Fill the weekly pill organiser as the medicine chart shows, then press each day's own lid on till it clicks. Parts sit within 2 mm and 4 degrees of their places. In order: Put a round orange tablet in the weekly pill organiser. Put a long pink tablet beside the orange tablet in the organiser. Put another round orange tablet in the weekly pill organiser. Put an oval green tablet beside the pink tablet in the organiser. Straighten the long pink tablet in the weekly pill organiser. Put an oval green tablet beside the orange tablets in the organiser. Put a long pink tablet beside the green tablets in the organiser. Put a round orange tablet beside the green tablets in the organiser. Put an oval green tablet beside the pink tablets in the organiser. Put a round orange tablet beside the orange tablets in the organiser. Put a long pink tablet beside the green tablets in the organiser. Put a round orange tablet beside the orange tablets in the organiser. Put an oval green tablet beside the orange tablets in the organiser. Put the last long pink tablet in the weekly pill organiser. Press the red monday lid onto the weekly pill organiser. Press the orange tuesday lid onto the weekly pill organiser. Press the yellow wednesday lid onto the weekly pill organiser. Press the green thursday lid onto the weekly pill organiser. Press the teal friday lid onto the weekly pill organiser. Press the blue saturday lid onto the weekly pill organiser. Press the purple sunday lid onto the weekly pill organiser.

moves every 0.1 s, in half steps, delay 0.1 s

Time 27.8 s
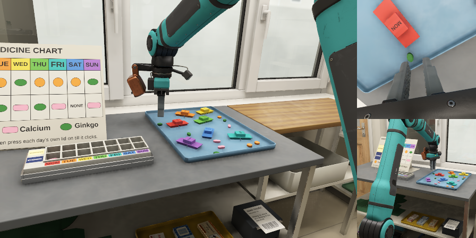C519 R487570459500600499507499400021

hold
hold
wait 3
R498498498
hold
hold
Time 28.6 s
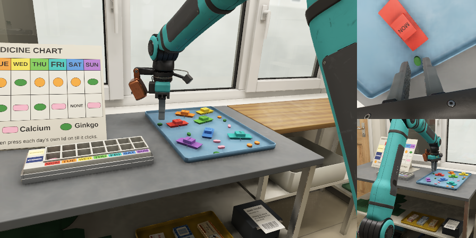C519 R487572461500600500506500400021

hold
hold
R500508498500496500503
R500518498500492500500
R500526498500490500500
R500526500
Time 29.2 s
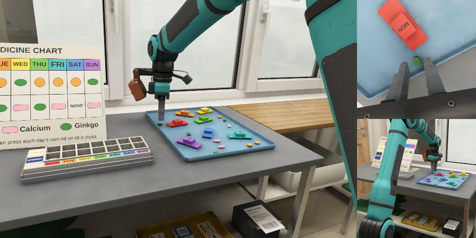C519 R487574461500600500508500400024

R500522500
R500518498
hold
R500504498500500500485
hold
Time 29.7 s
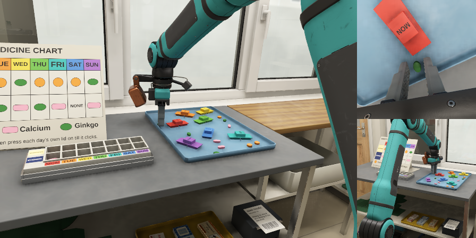C519 R487578461500600500510500401023

hold
hold
R500494498
R500472498
R501446492500496500500
R500420458500490500500
